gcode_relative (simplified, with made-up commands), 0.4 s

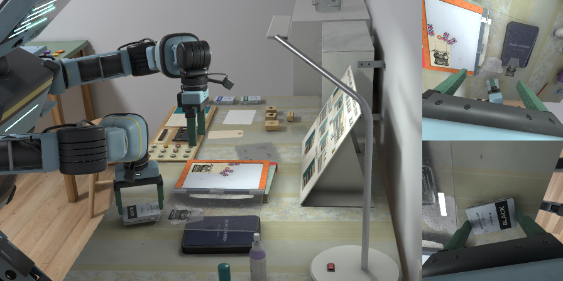R 401 95 38, -2 -2 -100, -94 -35 2, 96. L 555 164 215, 0 -16 -99, 1 -99 16, 110. Base. Camera 875 -1213 808, -19 90 -40, 98 17 -7

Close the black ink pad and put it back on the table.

T1 G91 G1 X0.2 Y0.1 Z-10.3 A0.0 B0.0 C0.0 S80.0
